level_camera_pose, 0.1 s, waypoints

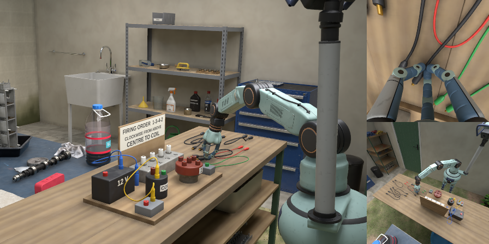R 144 633 1884, -17 98 14, 57 21 -79, 2, tips 0 -15 149, 5 2 149, -6 2 149. Base. Camera 1491, 1 24 97, 100 -3 0
R536658721483598514557521421002t500500500i500500500m500500500 B500500500

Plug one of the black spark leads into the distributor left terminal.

R536659721483598514557521421003t500517491i478488485m522488485
